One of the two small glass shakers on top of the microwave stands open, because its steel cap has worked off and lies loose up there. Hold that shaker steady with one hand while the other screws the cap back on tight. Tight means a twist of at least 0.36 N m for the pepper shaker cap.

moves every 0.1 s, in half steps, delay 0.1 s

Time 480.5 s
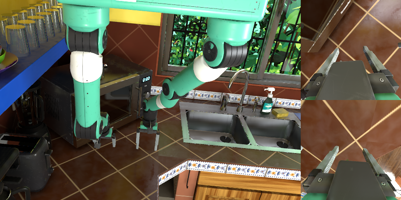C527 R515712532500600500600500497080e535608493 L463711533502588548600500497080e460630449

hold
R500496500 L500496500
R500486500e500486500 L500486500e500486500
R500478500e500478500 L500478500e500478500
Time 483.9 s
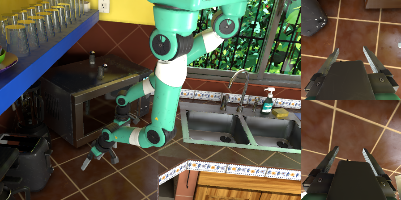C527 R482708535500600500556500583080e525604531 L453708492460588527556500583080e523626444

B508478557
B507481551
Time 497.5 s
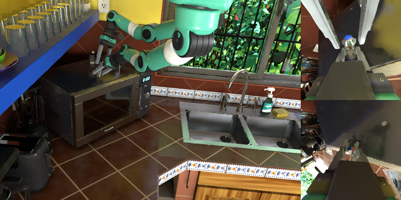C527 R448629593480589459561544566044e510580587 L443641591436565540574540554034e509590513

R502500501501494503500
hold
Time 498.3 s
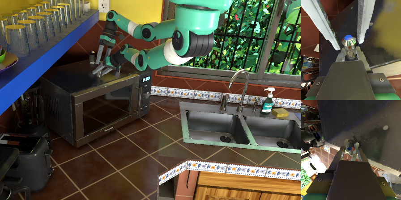C527 R448629593480589459556544570036e510579587 L443641591435565539574541554034e510589513

R503500499500500500469
hold
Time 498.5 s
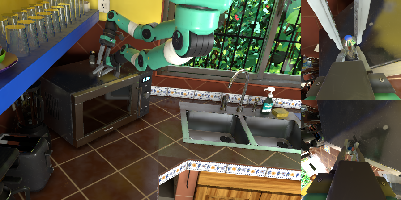C527 R448629593480589459556544570031e510579587 L443641591435565540574541554034e510589513

R501500498499504497500
R501500498495524488500
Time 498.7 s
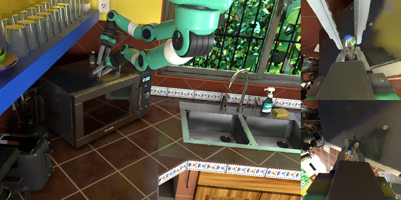C527 R448629593480589459556544570030e510580587 L443641591435565540574541554034e510589513

R501500498488550476500
R501500498483578464500
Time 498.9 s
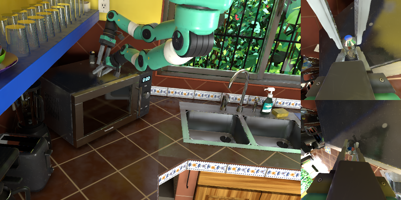C527 R448629593480589459564543564030e510580587 L443641591435565540574541554034e510589513

R501500498479596455500
R501500498476604451500
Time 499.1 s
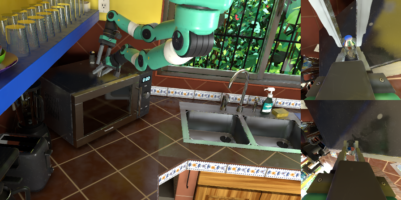C527 R448629594480589460582537543030e510580587 L443641591435565540574541554034e510589513

R501500498474608450500
R500500500476608451500
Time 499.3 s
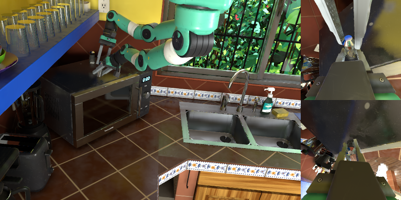C527 R448629593481589460596525510030e510580587 L443641591435565539574541554034e510589513

R500500500476608451500
R498498499476608451500
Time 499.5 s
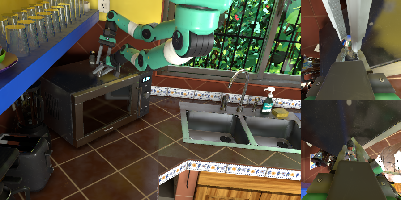C527 R448629593481590460596509475030e510579587 L443641591435565539574541554034e510589513

R498498499476610451500
R498498499476610451500 L500500500
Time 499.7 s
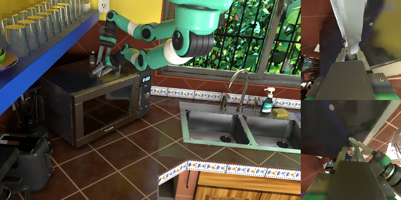C527 R448629593482590460583492444030e510579587 L443641591435565539574541554034e510589513

R500500500475610453500
R498498499475610453500
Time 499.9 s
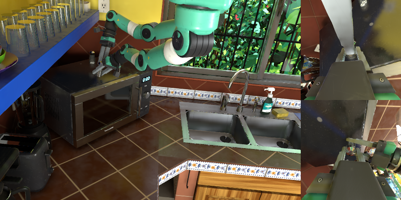C527 R448629593482590460556476421030e509579587 L443640591435565539574541554034e510589513

R499500502475610453500
R497498501476608451500
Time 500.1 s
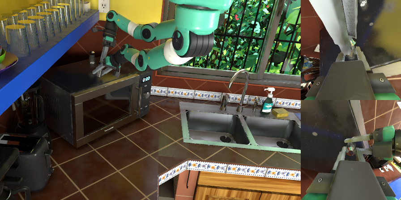C527 R448629593481589459522463410030e510579587 L443640591435565539574541554034e510589513

R499498502478608452500
R499498502478610452500
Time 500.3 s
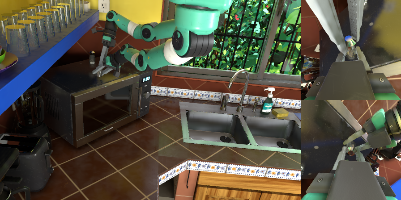C527 R448629593482589459485456411030e510579587 L443640591435565539574541554034e510589513

R499500502478610452500
R499500502478610452500
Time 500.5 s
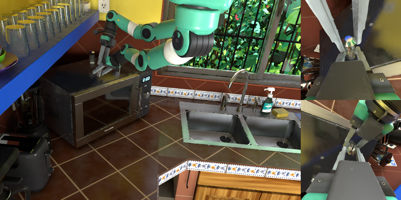C527 R448629593482589459450456426030e510579587 L443640591435565540574541554034e510589513

R498498504478610452500
R498498504478610452500
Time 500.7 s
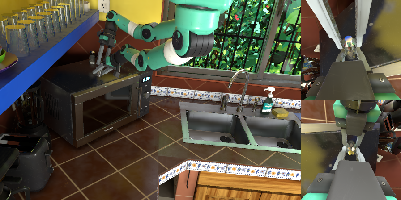C527 R448629593481589459422461451030e510579587 L443640591435565540574541554034e510589513

R498500504478608452500
R498500504479600455500
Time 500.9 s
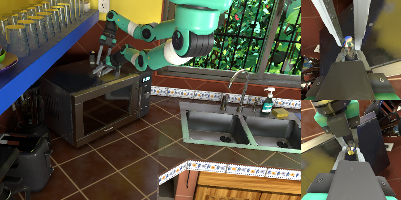C527 R448629593481589459405473484030e510579587 L443640592435565540574541554034e510589513

R498498504481592458500
R498498504485578465500
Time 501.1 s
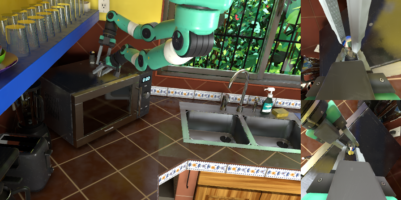C527 R448629593481589458402487515030e510579587 L443640591435565540574541553034e510589513

R501498503488566471500
R501498503492554477500
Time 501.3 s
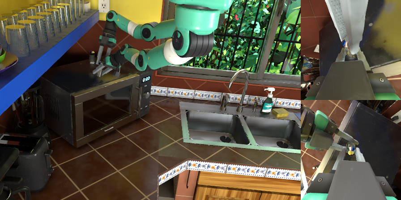C527 R448629593481589458408499538030e509579587 L443640592435565540574541553033e510589513

R501500503492544482500
R499500502492536485500
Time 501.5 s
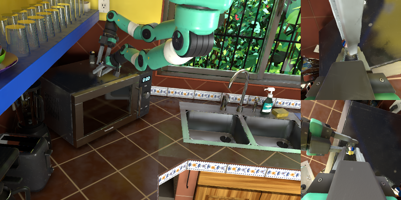C527 R448629593481589459415506552030e510580587 L443640592436565540575541553033e510589513

R499498502493528487500
R501498503498518492500
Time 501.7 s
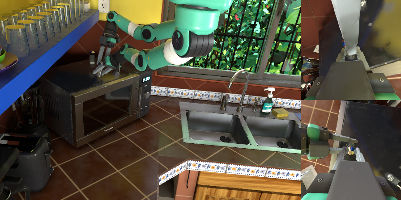C527 R448630593480589459421511560030e510580587 L443641592436566540575541553032e509589513

R501498503498510495500
hold
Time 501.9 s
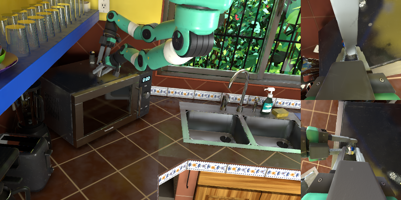C527 R448630593480589459424512563031e510580587 L443641592436566541575540552032e509589513

hold
hold
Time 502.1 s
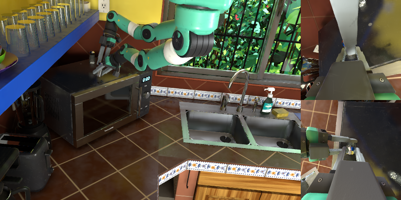C527 R448630593481589459424513564030e510580587 L443641592436566540575540552032e509589513

R501498503501504498518
hold
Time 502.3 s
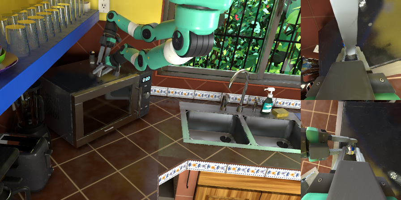C527 R448630593481589459424513564030e510580587 L443641592436566540575540552032e509589513

hold
hold
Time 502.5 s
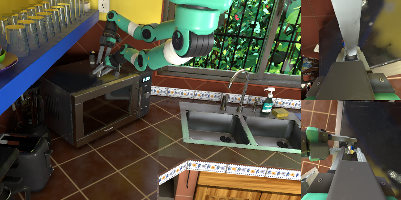C527 R448629593480589459425513564045e510580587 L443641591436565540574540554032e509589513

R500496500
R503482506
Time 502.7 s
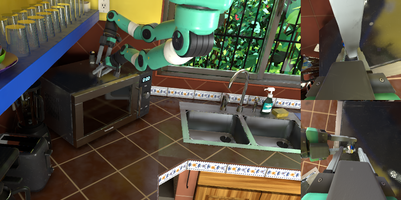C527 R448629594480589459425513565048e510580587 L443641591435565539574541554032e510589513

R508462515497500501500
R510444524494500503500 L500500504506500497500
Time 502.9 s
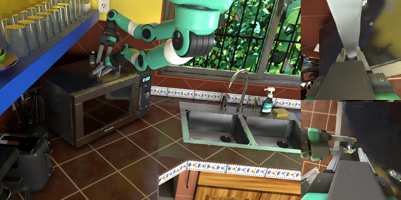C527 R448627594480589459425513565048e510579587 L443641591435565539574541554032e510589513

R512436524488500505532 L502502505513500493500
R510442519486500506500 L504504509521500491500
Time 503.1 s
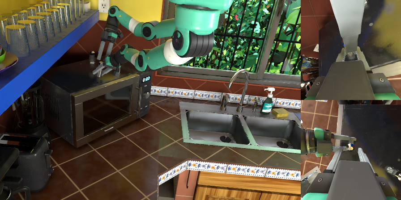C527 R449622596479588458425514565048e510578589 L443641592436565541574539555032e510589513

R509454514486500504500 L506504510528500490500
R505472507 L505504512534500487500
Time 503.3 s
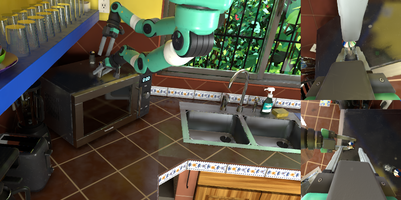C527 R450617598478586454425515564058e511575592 L444641592438564545575533557032e509591512

R503488504496498503500 L504504514535500485500
R500498500 L506506514535498485500
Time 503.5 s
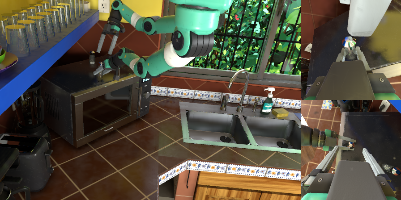C527 R451614599477585452425516564080e511572594 L444642593441562552576523560032e510595509

L507506513532498487500
L504506509526500489500
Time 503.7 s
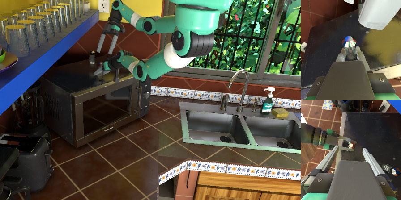C527 R451614599477584451424516563080e511572594 L445642595443558558577512563032e509597507

L503506506521500491500
L502506505
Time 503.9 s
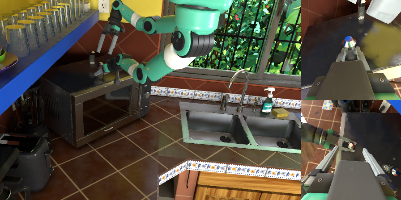C527 R451614599477584451424516563080e511572594 L445643595445555562577505564032e509599505

L501506503506500497500
L499504502
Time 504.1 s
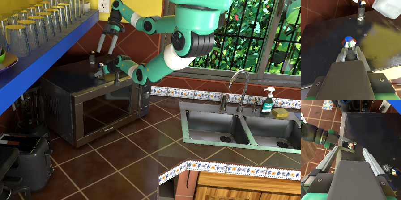C527 R451614599477584451424516563080e511572594 L445643596446554564577501564032e509600504

hold
hold
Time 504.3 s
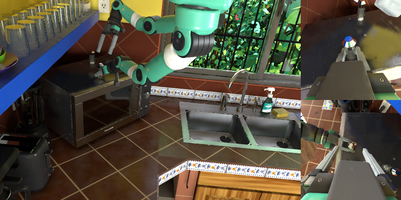C527 R451614599477584451424516563080e511572594 L445644596446554565577500564032e509600504

hold
L500502500500500500521
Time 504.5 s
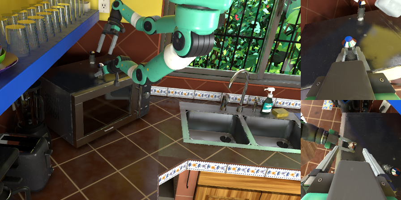C527 R451614599477584451424516563080e511572594 L445644596446554565577500564032e509600504

hold
hold
